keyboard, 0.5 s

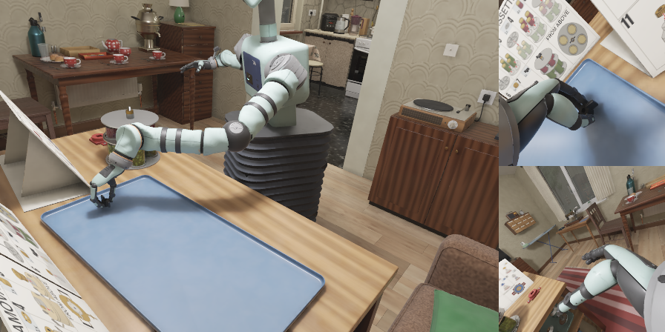R -263 384 1735, -46 29 -84, -85 11 51, 81, tips 13 -10 103, 18 89 104, 3 90 105. L -369 574 842, 0 100 0, 66 0 75, 15, tips 13 -24 104, 18 -52 105, 3 -52 105. Base. Camera 607, 4 45 89, 100 -8 0

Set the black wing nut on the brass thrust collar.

L> a4 r56 w63 e17 x15 thumb 0 -2 -1 index 0 1 -1 middle 1 1 0
